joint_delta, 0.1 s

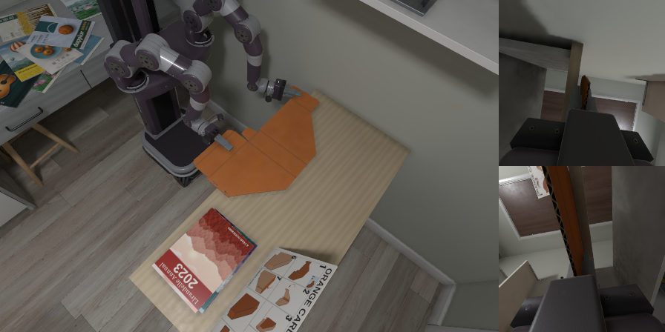R joints -22 59 36 101 22 -106 96, 512 -94 1, 100 1 0, 0 -1 -100, 7. L joints 13 38 72 63 12 -85 88, 551 352 9, 90 43 0, 0 -2 100, 6. Torso joints 617. Base. Camera 902 -545 1013, -24 39 -89, 75 65 9

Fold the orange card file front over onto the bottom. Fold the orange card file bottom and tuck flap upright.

R499487498513501501449493 L495447508535503482439494 B500500500
